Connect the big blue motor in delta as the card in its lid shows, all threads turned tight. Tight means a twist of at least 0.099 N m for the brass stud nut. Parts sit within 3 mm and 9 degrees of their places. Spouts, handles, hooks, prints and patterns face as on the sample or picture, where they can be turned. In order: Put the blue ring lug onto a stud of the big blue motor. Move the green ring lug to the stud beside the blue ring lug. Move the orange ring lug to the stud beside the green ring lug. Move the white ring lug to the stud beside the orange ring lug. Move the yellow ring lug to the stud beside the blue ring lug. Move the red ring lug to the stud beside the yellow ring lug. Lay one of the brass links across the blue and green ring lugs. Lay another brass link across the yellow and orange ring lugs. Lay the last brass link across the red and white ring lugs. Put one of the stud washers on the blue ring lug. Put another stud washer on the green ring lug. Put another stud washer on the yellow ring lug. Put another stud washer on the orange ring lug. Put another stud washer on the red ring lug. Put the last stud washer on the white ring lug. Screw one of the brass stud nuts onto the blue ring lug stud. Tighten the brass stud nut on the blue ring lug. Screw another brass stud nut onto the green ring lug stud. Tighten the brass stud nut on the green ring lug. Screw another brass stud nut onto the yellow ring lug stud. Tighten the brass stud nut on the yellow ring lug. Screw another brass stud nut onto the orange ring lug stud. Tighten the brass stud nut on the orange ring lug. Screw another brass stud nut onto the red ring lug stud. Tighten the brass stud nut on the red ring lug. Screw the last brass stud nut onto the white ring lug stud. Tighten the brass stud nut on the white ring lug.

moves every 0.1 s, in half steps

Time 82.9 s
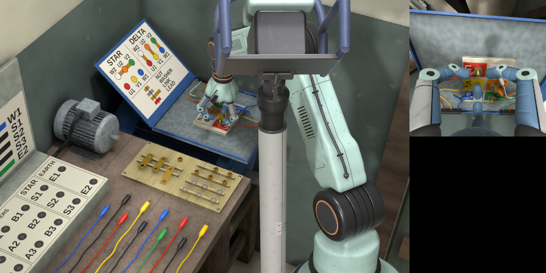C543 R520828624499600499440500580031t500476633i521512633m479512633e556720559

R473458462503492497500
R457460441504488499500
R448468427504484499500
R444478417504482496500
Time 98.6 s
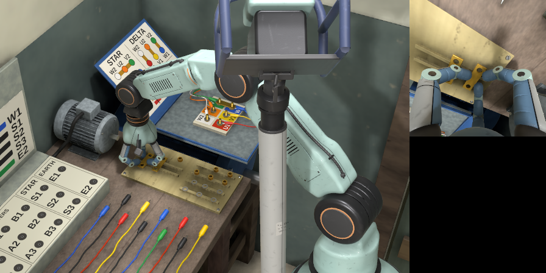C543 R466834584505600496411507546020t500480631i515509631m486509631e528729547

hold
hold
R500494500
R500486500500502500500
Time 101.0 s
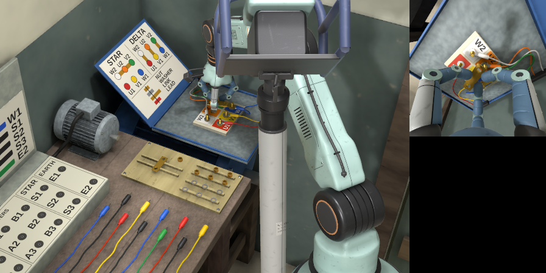C543 R518824636500600499520501598018t500480633i512509631m487509631e554726564

R521524521501536501500
R509522508501534501500
R503516503503530500500
R500510500503522500500
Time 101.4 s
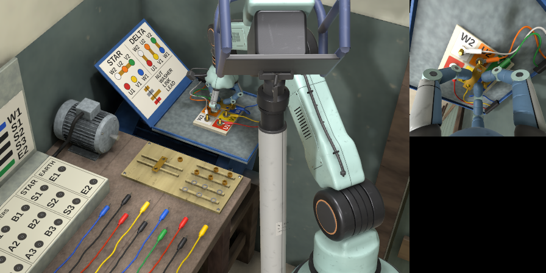C543 R520828638499600500543500591018t500480633i512509631m487509631e555728567

R499504499500512500500
hold
hold
R500500500
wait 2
R499504501
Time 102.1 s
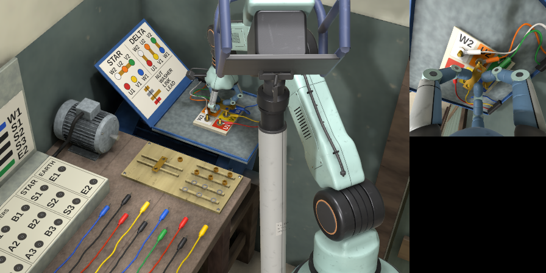C543 R520828638499600500545500589018t500480633i512509631m487509631e554728567

R497508503
R497510503500498500500
R499510501
R500510500
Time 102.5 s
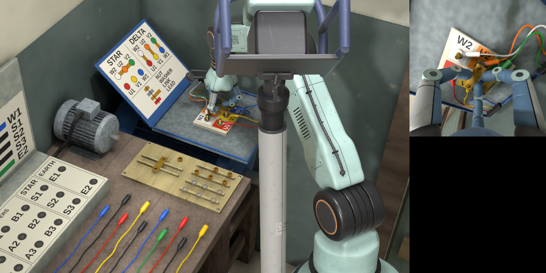C543 R520830638499600500545500589018t500480633i512509631m487509631e554729568

R500510500500498500500
R500508500
R500506500
hold
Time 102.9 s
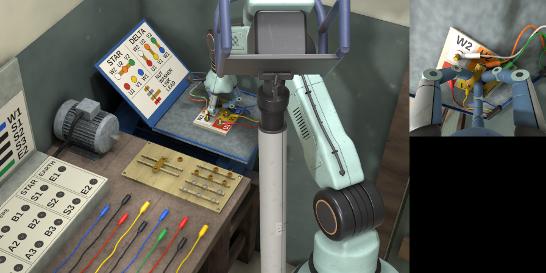C543 R520832638499600500544500590018t500480633i512509631m487509631e554730568

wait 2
Rt500503498i500498499m501498499
Rt500500499i503500500m497500500
Rt500497499i507503501m493503501
Rt500496500i508503502m492503502
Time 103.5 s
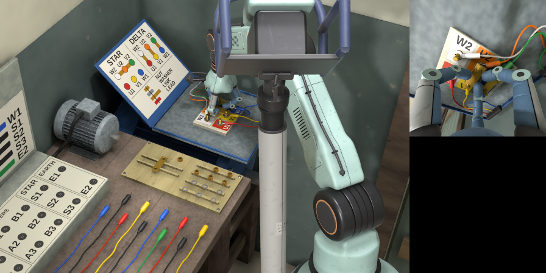C543 R520832638499600500544500590021t500479632i515509631m485509631e554730568

Rm494503502
hold
Rm499501500
hold
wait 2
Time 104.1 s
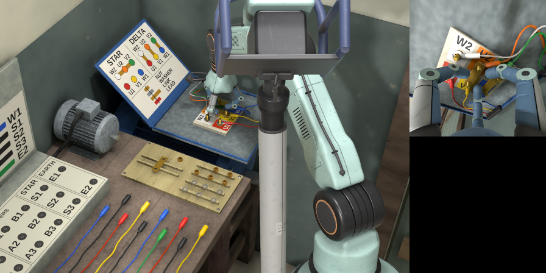C543 R520832638499600500544500590032t500476633i521512633m479512632e554730568

R500488500
R499474499
R491464486500492500500
R480460472500480500500
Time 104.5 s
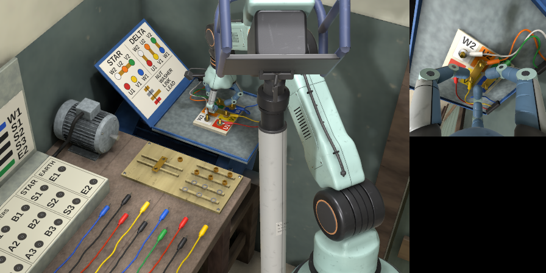C543 R518826636499600500540500592032t500476633i521512633m479512632e554728566

R469464461500472500500
R463474452500466500500
R463484449500464500500
R459486448500464500500
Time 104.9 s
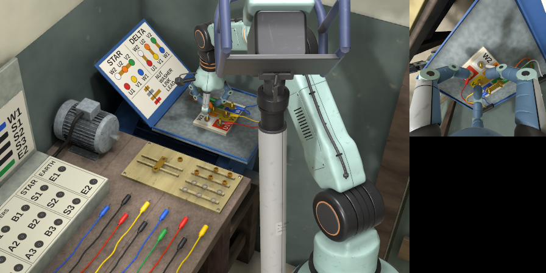C543 R510821626499600500515500599032t500476633i521512633m479512632e553721559

R459490448499464499500
R459492448499464499500
R459494448499464501500
R459496448499464501500
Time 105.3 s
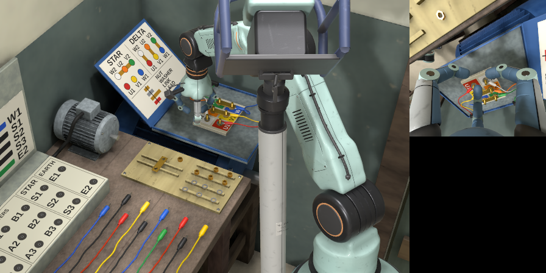C543 R501819614499600500487500599032t500476633i521512633m479512632e550718554

R460498447500464500500
R459500448500466500500
R459500445500464500500
R460502447500464500500
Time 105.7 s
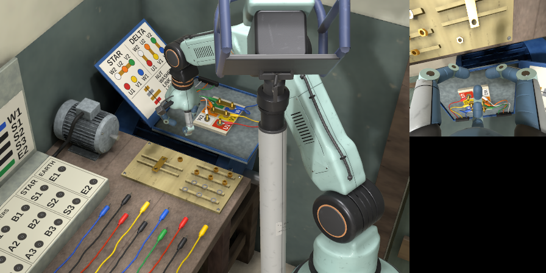C543 R492819603500600500460500592032t500476633i521512633m479512632e547716549

R460506447500464500500
R459508448499464501500
R459510448497464500500
R460514449499464499500
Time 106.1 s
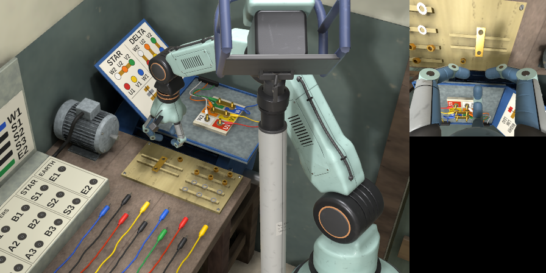C543 R483821591500600499437501577032t500476633i521512633m479512632e543715545

R466520455500466500500
R471524463500464500500
R483522478500464500500
R493522490499466501500
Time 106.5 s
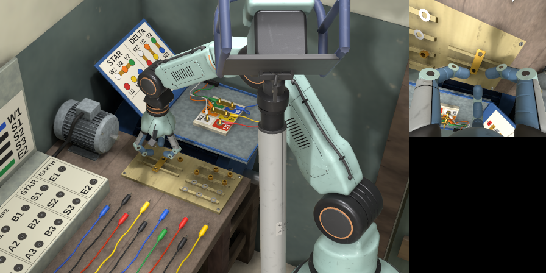C543 R477826584500600499418501557032t500476633i521512633m479512632e539717543

R499516499499472501500
R500512500500478500500
R500506500500488500500
R500502500500496500500
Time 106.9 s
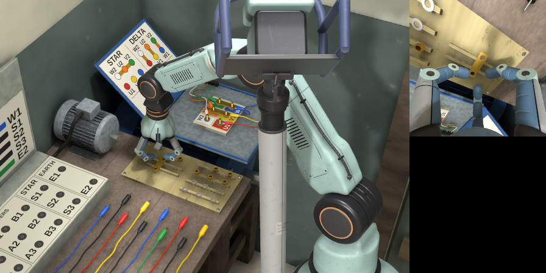C543 R477828584500600499411501545032t500476633i521512633m479512632e538718544

hold
hold
hold
R500508500
R500516503
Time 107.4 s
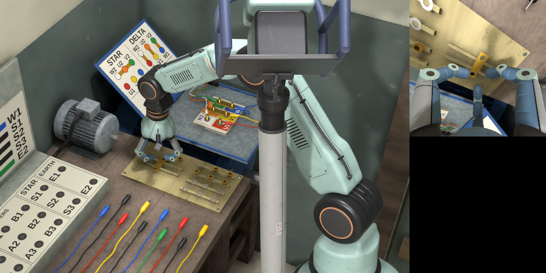C543 R477829584500600499411501545032t500476633i521512633m479512632e538718544

R500520503
R500520500500498500500
R500518500
R500512500
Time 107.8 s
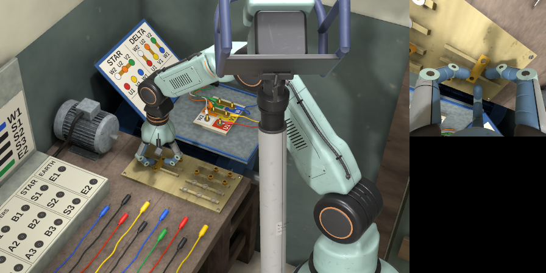C543 R477833585500600499410501545032t500476633i521512633m479512632e536720545

R500508500
R500506500
R500504500
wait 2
Rt500505500i496498500m504497500
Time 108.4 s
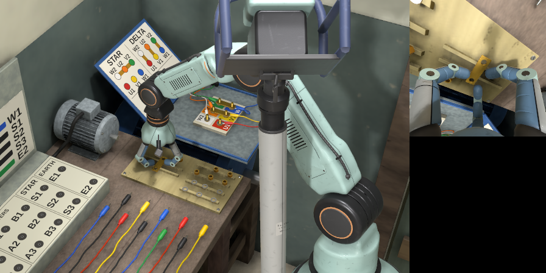C543 R477834584500600499410501545032t500476632i521512633m479512632e536721546

hold
R499502501497500494500i496498500m504498500
R499502501496500490500t500498500i496498500m504498500
R500502500497500492500t500500499i498499498m502499498
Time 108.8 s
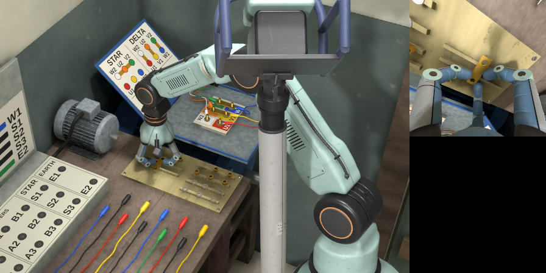C543 R477834585505600497411506544023t500479632i516509632m484509633e535722546

Rt500502498i497498497m503498497
R500502500
Rt500503499i497498499m503498499
hold
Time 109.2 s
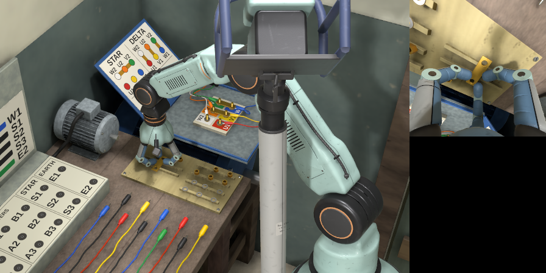C543 R478834585506600497411507544020t500480631i514509631m486509631e534723546

hold
hold
R500494500
R500486500500502500500
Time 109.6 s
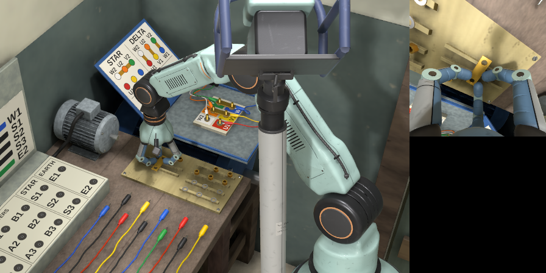C543 R478833585506600497411507545019t500480632i513509631m487509631e534723546

R501476501500510500500t500504499i498498499m502498499
R506470506501518501500
R516464515501528501500
R527462527500534500500
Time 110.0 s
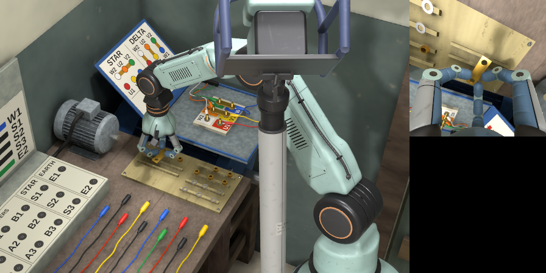C543 R480826587504600496419506559018t500480633i513509631m487509631e537720545

R534468536503536500500
R540476542503536500500
R541480544503536500500
R541484544503536500500
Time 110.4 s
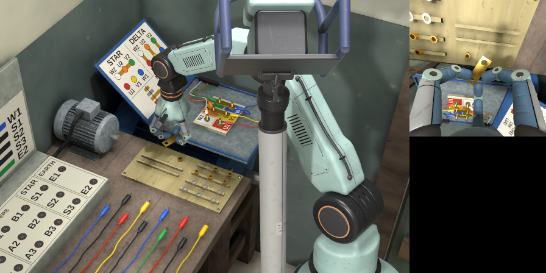C543 R489821596503600497439504579018t500480633i513509631m487509631e543717547

R541490544501536501500
R543492545501536501500
R543494545501536499500
R544496546501536499500
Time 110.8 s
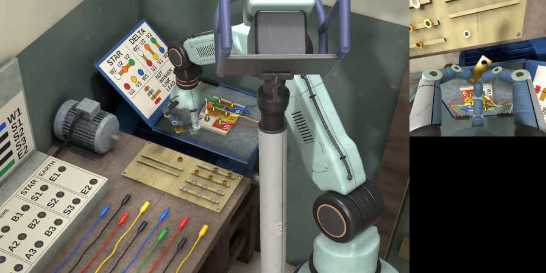C543 R498819606502600498463503593018t500480633i513509631m487509631e548716550

R544500546503536500500
R543502545503536500500
R543502545501536501500
R543504545501536501500
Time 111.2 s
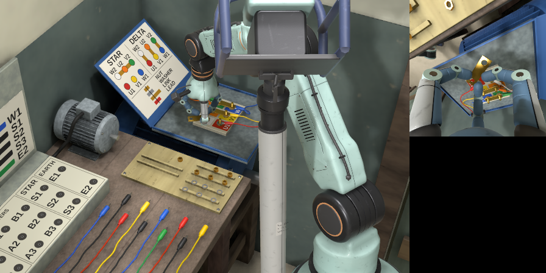C543 R508820616501600498490502600018t500480633i513509631m487509631e551717553

R543508545501536501500
R541514544503536500500
R538520538503536500500
R533524532501536501500
